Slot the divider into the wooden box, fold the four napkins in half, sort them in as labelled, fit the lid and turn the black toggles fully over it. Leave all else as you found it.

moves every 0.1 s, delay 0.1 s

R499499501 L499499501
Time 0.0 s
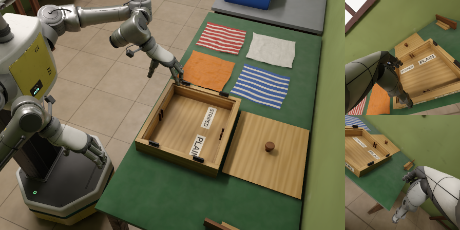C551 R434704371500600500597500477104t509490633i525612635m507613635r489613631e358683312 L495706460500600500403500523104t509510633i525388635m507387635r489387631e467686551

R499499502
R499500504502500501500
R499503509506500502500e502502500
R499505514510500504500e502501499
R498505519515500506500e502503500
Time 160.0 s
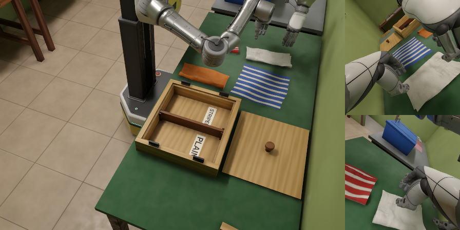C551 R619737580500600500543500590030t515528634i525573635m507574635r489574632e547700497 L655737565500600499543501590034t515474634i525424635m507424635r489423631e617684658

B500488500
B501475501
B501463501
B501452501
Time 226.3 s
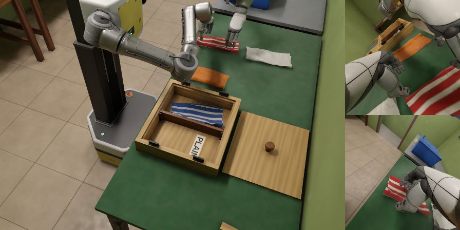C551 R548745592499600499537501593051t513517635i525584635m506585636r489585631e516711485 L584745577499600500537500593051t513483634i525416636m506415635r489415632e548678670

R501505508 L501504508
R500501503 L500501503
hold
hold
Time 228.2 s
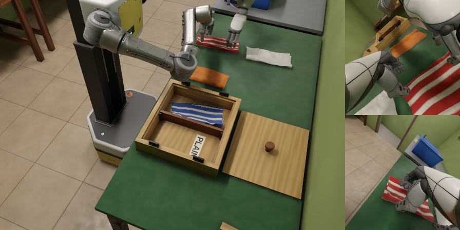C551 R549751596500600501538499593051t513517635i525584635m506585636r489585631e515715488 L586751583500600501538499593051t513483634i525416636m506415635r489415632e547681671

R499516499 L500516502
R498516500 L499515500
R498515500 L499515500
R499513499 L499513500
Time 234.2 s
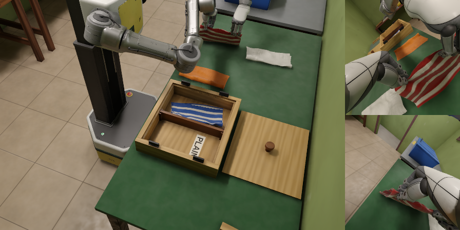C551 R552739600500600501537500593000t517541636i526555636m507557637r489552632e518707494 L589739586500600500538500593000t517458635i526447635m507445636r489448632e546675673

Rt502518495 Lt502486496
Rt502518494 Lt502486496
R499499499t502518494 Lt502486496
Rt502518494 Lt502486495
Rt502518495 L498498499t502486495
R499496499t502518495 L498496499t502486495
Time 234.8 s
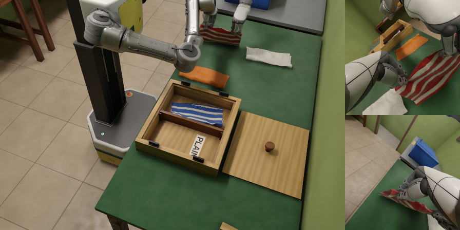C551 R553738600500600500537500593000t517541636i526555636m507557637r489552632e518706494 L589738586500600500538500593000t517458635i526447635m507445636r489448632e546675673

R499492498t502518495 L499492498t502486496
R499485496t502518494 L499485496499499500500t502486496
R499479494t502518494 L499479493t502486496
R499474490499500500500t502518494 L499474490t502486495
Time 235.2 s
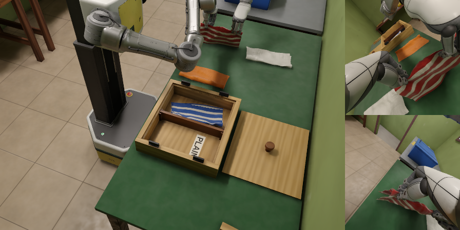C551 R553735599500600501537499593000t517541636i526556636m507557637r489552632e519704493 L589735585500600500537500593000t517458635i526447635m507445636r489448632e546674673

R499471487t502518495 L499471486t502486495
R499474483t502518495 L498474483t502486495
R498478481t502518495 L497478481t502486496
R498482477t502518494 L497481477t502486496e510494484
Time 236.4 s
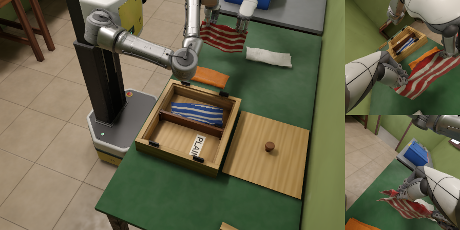C551 R550713568500600500538500593000t517541636i526556636m507557637r489552632e514694467 L586713553500600500537500593000t517458635i526447635m507445636r489448632e557668652

R491496468t502518495 L491496468t502486495
R490497468t502518495 L490497468t502486495
R489497467t502518495 L489496467t502486496
R489496467t502518494 L489496467t502486496e507497472
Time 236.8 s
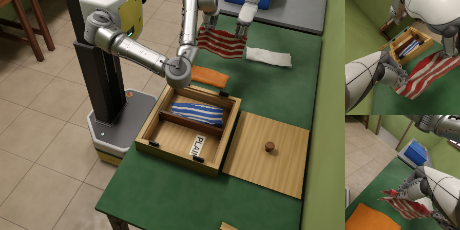C551 R547711553500600500538500593000t517541636i526556636m507557637r489552632e507694455 L583711539500600500537500593000t517458635i526447635m507446636r489448632e561667641

R489497468t502518494 L488497468t502486496
R488497468t502518494 L488497468t502486495
R488498468t502518495 L488497468t502486495
R488498468t502518495 L487498468t502486495
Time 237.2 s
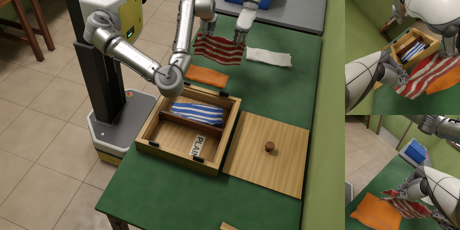C551 R542710539500600500538500593000t517541636i526555636m507557637r489552632e499695443 L578710525500600500537500593000t517458635i526447635m507445636r489448632e564666630

R488498468t502518495 L487498468t502486496
R487498468t502518494 L487498468t502486496e502497469
R487498468t502518494 L487498468t502486496e501497469
R487498468t502518494 L487498469t502486495e500499470
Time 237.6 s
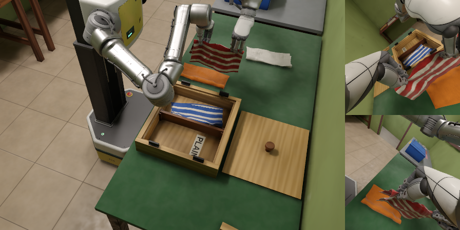C551 R537709525500600500538500593000t517541636i526556636m507557637r489552632e488695433 L573709510500600500537500593000t517458635i526447635m507445636r489448632e565665617

R488499468t502518495 L487499469t502486495e499500470
R488499469t502518495 L488499469t502486495
R487499469t502518495 L487498469t502486496
R487500469t502518494 L486500470t502486496
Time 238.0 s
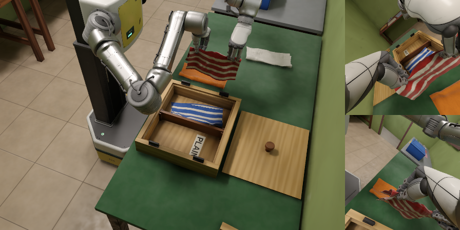C551 R532709511500600500538500593000t517541636i526556636m507557637r489552632e476695424 L568709496500600500537500593000t517458635i526447635m507445636r489448632e565664605

R487500470t502518494 L487500470t502486496
R487500470t502518494 L487500470t502486495
R487500470t502518495 L486500470t502486495e492498470
R486501471t502518495 L486501471t502486495
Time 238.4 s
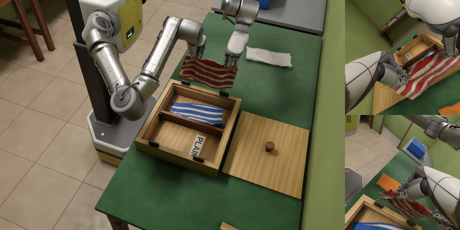C551 R527709497500600500537500593000t517541636i526555636m507557637r489552632e463694417 L563709482500600500537500593000t517458635i526447635m507445636r489448632e563665592

R486501473t502518495 L486500473t502486496
R489501477t502518494 L488500477t502486496
R491500482t502518494 L491500482t502486496
R494500488t502518494 L494500489t502486495
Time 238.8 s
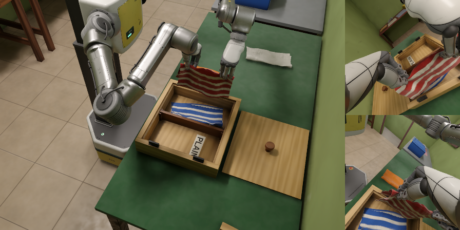C551 R521710485500600500537500593000t517541636i526556636m507557637r489552632e450693413 L557710470500600500537500593000t517458635i526447635m507445636r489448632e559664580

R496499494t502518495 L496499494t502486495
R498499498t502518495 L498499498t502486495
Rt502518495 Lt502486496
Rt502518494 L499499502t502486496
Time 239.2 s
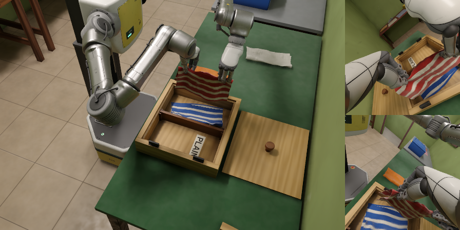C551 R519710481500600500537500593000t517541636i526556636m507557637r489552632e446693412 L556710466500600500537500593000t517458635i526447635m507445636r489448632e557665576

Rt502518494 Lt502486496
Rt502518494 Lt502486495
Rt502518495 Lt502486495
R500499503t502518495 L499499502t502486495
R500499504t502518495 L500499504t502486496
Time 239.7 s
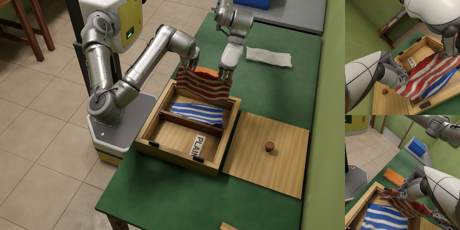C551 R519710481500600500538500593000t517541636i526555636m507557637r489552632e446693412 L555710466500600500537500593000t517458635i526447635m507445636r489448632e557665576

Rt502518494 Lt502486496
Rt502518494 Lt502486496
Rt502518494 Lt502486495
Rt502518495 Lt502486495
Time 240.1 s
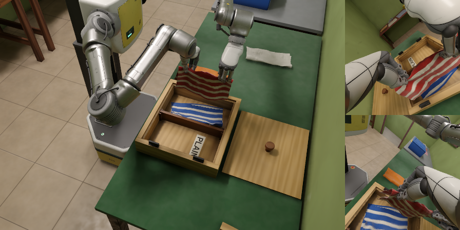C551 R520710481500600500537500593000t517541636i526555636m507557637r489552632e447693412 L556710467500600500537500593000t517458635i526447635m507445636r489448632e558665577

Rt502518495 Lt502486495
Rt502518495 Lt502486496
Rt502518494 Lt502486496
Rt502518494 Lt502486496
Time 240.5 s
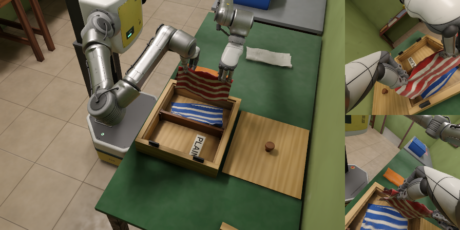C551 R519710481500600500537500593000t517541636i526556636m507557637r489552632e447693412 L556710467500600500537500593000t517458635i526447635m507445636r489448632e558665577

Rt502518494 Lt502486495
Rt502518495 Lt502486495
Rt502518495 Lt502486495
Rt502518495 Lt502486496
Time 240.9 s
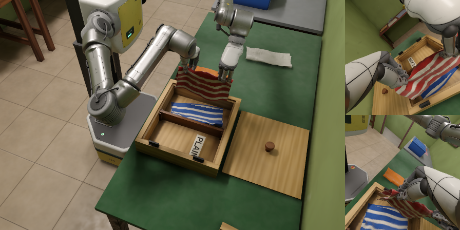C551 R519710481500600500537500593000t517541636i526556636m507557637r489552632e447693412 L556710467500600500537500593000t517458635i526447635m507445636r489448632e558665577

Rt502518494 Lt502486496
Rt502518494 Lt502486496
Rt502518494 Lt502486495
Rt502518495 Lt502486495
Rt502518495 Lt502486495
Rt502518495 Lt502486496
Rt502518494 Lt502486496
Rt502518494 Lt502486496
Rt502518494 Lt502486495
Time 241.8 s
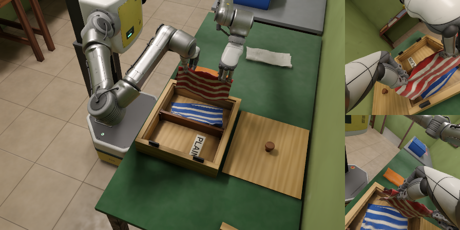C551 R519710481500600500537500593000t517541636i526556636m507557637r489552632e447693412 L556710467500600500537500593000t517458635i526447635m507445636r489448632e558665577

Rt502518495 Lt502486495
Rt502518495 Lt502486495
Rt502518495 Lt502486496
Rt502518494 Lt502486496
Rt502518494 Lt502486496
R500501501t502518494 L499500501t502486495
R500502501t502518495 L499502501t502486495
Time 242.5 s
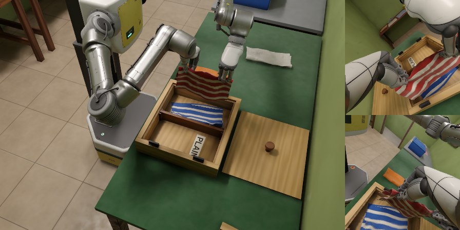C551 R519710481500600500537500593000t517541636i526555636m507557637r489552632e447693412 L556710467500600500537500593000t517458635i526447635m507445636r489448632e558665577

R500505501t502518495 L500505501t502486495
R501508502t502518495 L501508502t502486496
R501512502t502518494 L502512502501500500500t502486496
R502514502t502518494 L502514502t502486496
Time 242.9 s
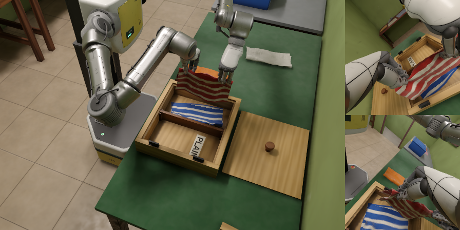C551 R520713481500600500538500593000t517541636i526556636m507557637r489552632e446694412 L556713467500600500537500593000t517458635i526447635m507445636r489448632e558666576

R501515503t502518494 L502516503t502486495e500507500
R501516505t502518495 L501516505t502486495
R502515507t502518495 L501514507t502486495
R502514509t502518495 L502514509t502486496
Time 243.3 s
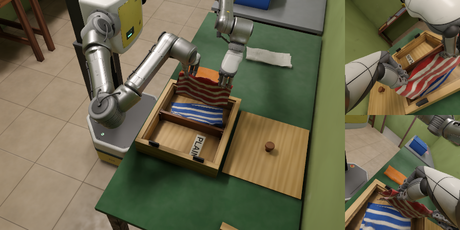C551 R521720482500600500537500593000t517541636i526555636m507557637r489552632e446698412 L557720467500600501537500593000t517458635i526447635m507445636r489448632e558669577

R503513511t502518494 L503513512t502486496
R504512514t502518494 L504512514t502486496
R504511514t502518494 L505511514t502486495
R503511511t502518495 L503512511t502486495
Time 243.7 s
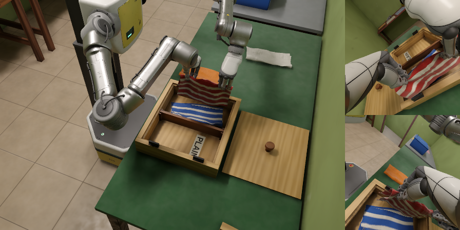C551 R523726486500600500537500593000t517541636i526555636m507557637r489552632e449703414 L558726472500600501537500593000t517458635i526447635m507445636r489448632e560673581

R501513506t502518495 L501514506t502486495
R499516500t502518495 L499515501t502486496
R497514496t502518494 L497514496t502486496
R496510493t502518494 L496510493499500500500t502486496
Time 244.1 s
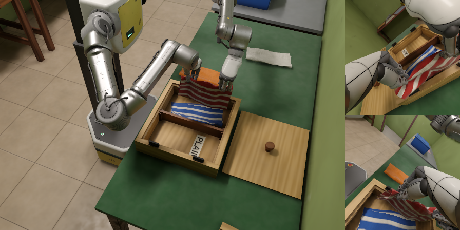C551 R523732489500600500537500593000t517541636i526556636m507557637r489552632e450707415 L560732474500600500537500593000t517458635i526447635m507445636r489448632e561677583

R495507489499500500500t502518494 L494507489t502486495
R493506486498500500500t502518495 L493506487498500500500t502486495e495505486
R493507486498500501500t502518495 L493507486498500501500t502486495
R494508487498500501500t502518495 L494507487498500501500t502486496
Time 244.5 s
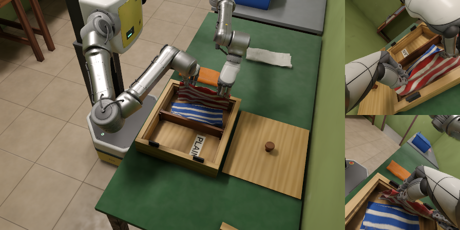C551 R521736483500600499537501593000t517541636i526555636m507557637r489552632e444707414 L557737469499600499537501593000t517458635i526447635m507445636r489448632e560679579

R495509488498500501500t502518494 L494509488498500501500t502486496
R494510489497500501500t502518494 L495510489497500500500t502486496
R494510489497500501500t502518494 L494510489497500500500t502486495
R495510490497500501500t502518495 L494510490497500501500t502486495
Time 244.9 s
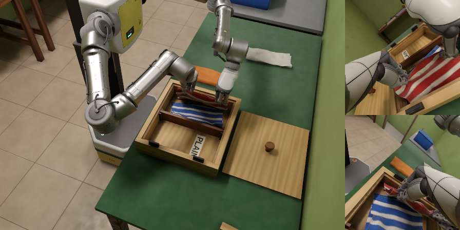C551 R519741477498600496537505593000t517541636i526555636m507557637r489552632e439707413 L555741463498600496537504593000t517458635i526447635m507445636r489448632e558683574

R495511490t502518495 L494511490497500501500t502486495
R495511490498500501500t502518495 L495511491497500501500t502486496
R495511490497500501500t502518494 L495511491497500501500t502486496
R495512491497500501500t502518494 L495512491t502486496
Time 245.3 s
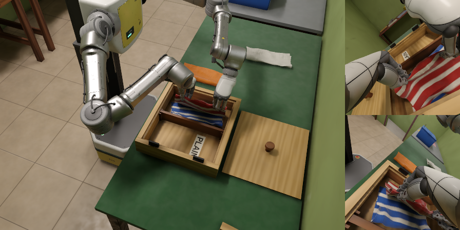C551 R517746472497600493537508592000t517541636i526556636m507557637r489552632e436707412 L553746458496600493537508593000t517459635i526447635m507446636r489448632e556688571

R495512491497500501500t502518494 L496512491498500500500t502486495
R496512491497500501500t502518495 L495512491497500500500t502486495
R496513492t502518495 L496512492497500501500t502486495e493510491
R496512493498500500500t502518495 L495512493498500501500t502486496
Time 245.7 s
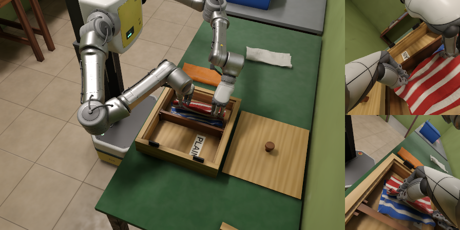C551 R515752467495599489537512592000t517541636i526555636m507557637r489552632e433708412 L551752453495599489537512592000t517458635i526447635m507445636r489448632e553693567

R496510494498500500500t502518494 L496511495t502486496
R497508495t502518494 L496509496499500500500t502486495
R498506497t502518494 L498505498t502486495
R499503499499500500500t502518495 L499502499499500500500t502486495
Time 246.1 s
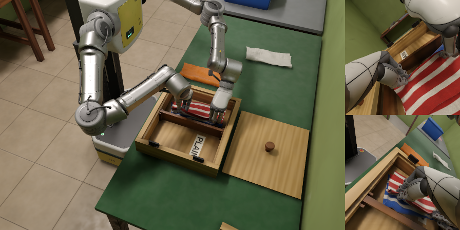C551 R514757464495599487537514592000t517541636i526556636m507557637r489552632e430709412 L550757450494599488537514592000t517458635i526447635m507445636r489448632e551696564

R499501501t502518495 Lt502486496
Rt502518495 Lt502486496
Rt502518494 Lt502486496
Rt502518494 Lt502486495
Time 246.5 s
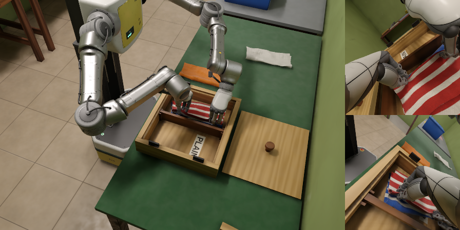C551 R513758464495599486537515592000t517541636i526556636m507557637r489552632e430709413 L550758449494599487537514592000t517458635i526447635m507445636r489448632e550697564

Rt502518494 Lt502486495
Rt501511496i499497499m500498498r500504500 L499500501t501492497i498502499m499500499r500496500
R499500501t499497498i500509500m500509498r500516501 L499501501t499503499i499491501m500490500r500487501
R499502501t498487498i500516499m500518499r500520501 L499502502499499500500t498512499i499484500m500485500r500484500
R500504501500500501500t497483499i500520499m500516499r500513499 L499503502t498514500i500480501m500485500r500483500
R500504502t498488500i499513500m500510500r500510499 L499503503i500488500m500491500r500490499
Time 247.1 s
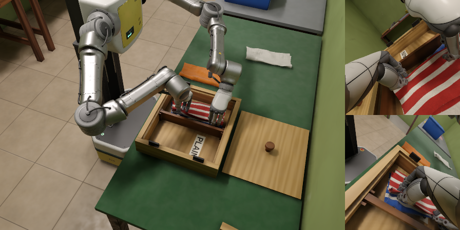C551 R513758464495599486537515592010t516538635i525563636m507566635r489566633e430710413 L550759449494599486537515592008t517462634i525439636m507437635r489437632e550698564

R500502502 L499503503
R501501504i500501500 L500502504t500501500m500498500
R501500505 L500501504m500498500
R501500506 L501500504
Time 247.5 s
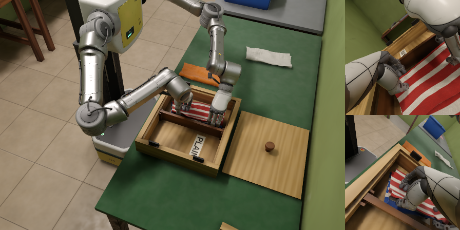C551 R514760464494599486537515592034t514526635i525575636m507576635r489576632e431711413 L550760450494599486536515592028t515472634i525427636m507428635r489427631e551699565

R501499506 L501499504
R501499505 L500498504
Lm500501500
R500499502
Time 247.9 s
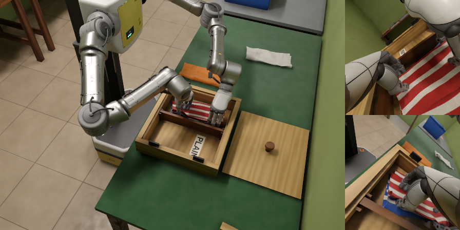C551 R514760466494599486537515592034t514526635i525576636m507576635r489576632e432712413 L550760451494599486536515592029t515472634i525427636m507427635r489427631e551699566

L499499502
hold
L500499502
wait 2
L499500501
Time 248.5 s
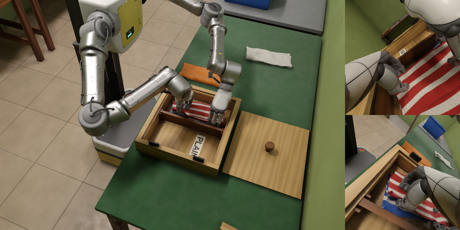C551 R515760466494599486537515592034t514526635i525576636m507576635r489576632e432712413 L550760451494599486536515592028t515472634i525427636m507428635r489427631e551699566

R499501501 L499501501
hold
R500501502 L499501502
R500500502
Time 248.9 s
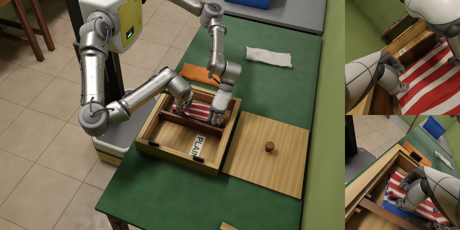C551 R514761466494599486537515592034t514526635i525576636m507576635r489576632e432712414 L550761451494599486536515592028t515472634i525427636m507428635r489427631e551700566

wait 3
R500499502t500498500i500503500m500502500r500502500 Lt500503500i500497500m500497500r500497500
R500499503t499494500i500506500m500506500r500506500 L500499503t499506500i500495500m500494500r500494500
R500499504t499493500i500507500m500507500r500508500 Lt499507500
R501499504i500506500 L500499503t499506500
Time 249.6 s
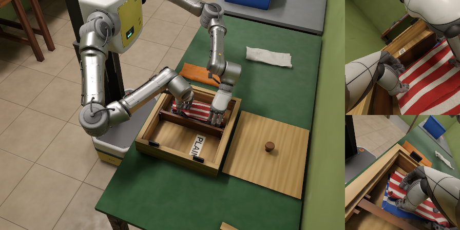C551 R515761467494599486537515592039t514523635i525578636m507578635r489579632e432713414 L550762451494599486536515592033t515474634i525424636m507425635r489424631e551700566

R501499503i500504500 L500499503
R500499503i500503500 L500499503
R500499504 L500499503
R500499504 L500499503
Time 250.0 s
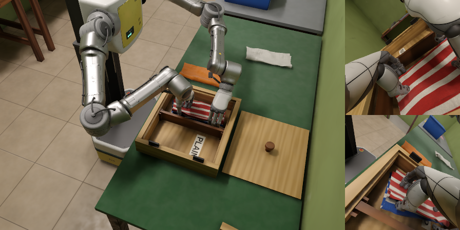C551 R515761468494599486537515592049t513519635i525584635m507583635r489585632e433713414 L551761452494599486536515592040t514478634i525422636m507422635r489421631e552700567

hold
R500499501 L499499502t500501500
hold
Lt500500499
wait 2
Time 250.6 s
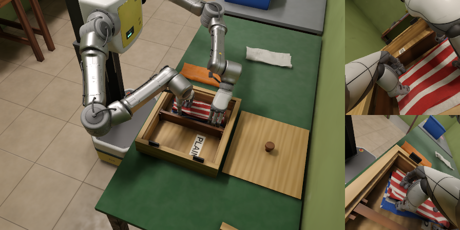C551 R515761469494599486537515592049t513518635i525584635m507583635r489585632e434713414 L551761452494599486536515592040t514478634i525422636m507422635r489421631e552700567

Lt500499501
Lt500500501i500504500m500502500r500501500
R499499501501500499500i499500500 Lt501497501m500505500r500505500
R499500501502500499500 L499499501t501495500
R499501500505500498500i500499500 Lt500499500i500502500m499500500
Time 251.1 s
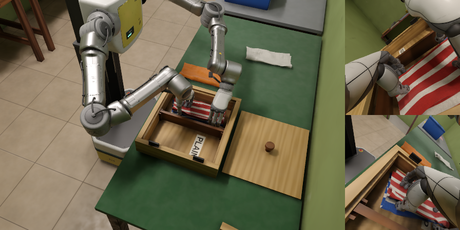C551 R515761469495599487537514592049t513518635i524584635m507583635r489585632e433713414 L551761453494599486536515592035t514476634i525426636m507425635r489424631e552700567

R499501499507500497500 L498499500t500495499i499506499m500501500r500505500
R499501499507500497500 Lt500498500i500500499r500500501
R499501499507500497500 L499499500t500498500i500498500m500501500r500499500
R499501500505500498500
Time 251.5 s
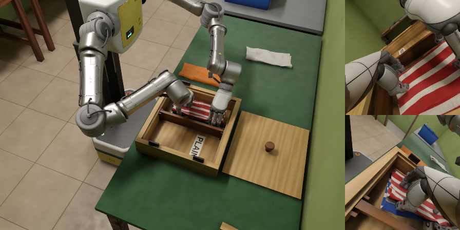C551 R515762468498600497537503593049t513518635i525584635m507583635r489585632e429714414 L551762452494599486536515592029t515472634i525428635m507426635r489427632e552700567

R499500500503500499500 L499499501
hold
hold
L499499501
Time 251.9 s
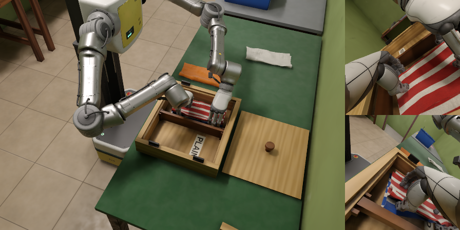C551 R515762468500600501537499593049t513518635i525584635m507583635r489585632e427715414 L551762452494599486536515592030t515473634i525426636m506426635r489426631e552700567

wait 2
R499499501501500499500 L499497502
R499499501502500499500 L499495502
R500499501502500499500 L499494501
L499494501
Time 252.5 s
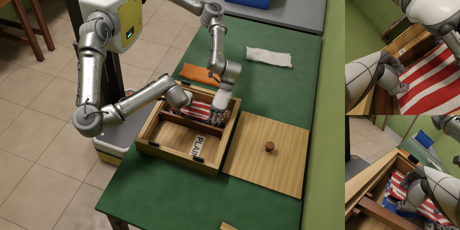C551 R515762468501600503537497593049t513518635i525584635m507583635r489585632e426715414 L551761452494599486536515592030t515472634i525426636m506426635r489426631e552700567

Rt500499499
R499500501
hold
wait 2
R500499502t500498501i500502500m500503500r500502500
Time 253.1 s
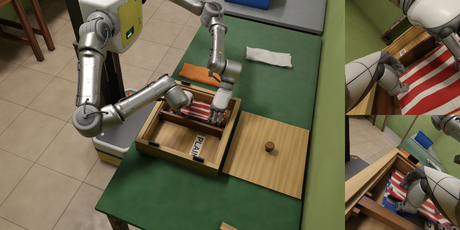C551 R515762468501600504537496593050t513518634i525584635m507583635r489585632e426715414 L551760452494599486536515592030t515472634i525426636m506426635r489426631e552699567

R500499503t499494501i500506500m500506500r500505500
R500499503t498491500i500508500m500508500r500507500
R500499503t499491500
R501500503t499493500
